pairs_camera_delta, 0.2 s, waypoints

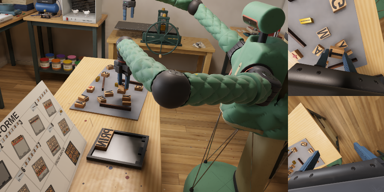R -113 -571 1756, -8 87 48, 39 -42 82, 110. L -107 -60 1251, -8 87 49, 69 40 -60, 44. Base. Camera 652, 8 -87 -48

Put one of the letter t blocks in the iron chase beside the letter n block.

L: position x=-8 y=+32 z=-59 rotation rx=+0.2 ry=-5.2 rz=-3.1 grip=-6 | base forward=+0 left=+0 turn_left=+0.0
